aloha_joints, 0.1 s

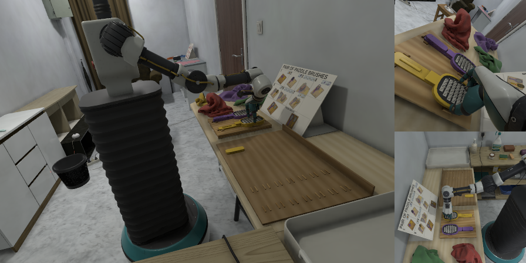R joints 47 4 42 40 -85 -85, 578 -169 55, 0 0 -100, 19 98 0, 44, tips 15 6 125, 15 87 126, 6 43 74, -10 40 66, -21 39 59. Torso joints 413. Base. Camera -29 -1102 525, 27 86 -42, 92 -36 -14
[0.827, 0.074, 0.733, 0.694, -1.476, -1.477, 0.46, 0.015, 0.006, 0.125, 0.015, 0.087, 0.126, 0.006, 0.043, 0.074, -0.010, 0.040, 0.066, -0.021, 0.039, 0.059, 0.413, 0.000, 0.000, 0.000]

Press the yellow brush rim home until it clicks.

[0.858, 0.073, 0.623, 0.695, -1.419, -1.525, 0.30, 0.016, 0.016, 0.125, 0.016, 0.079, 0.126, 0.006, 0.043, 0.071, -0.010, 0.041, 0.063, -0.021, 0.039, 0.057, 0.413, 0.000, 0.000, 0.000]
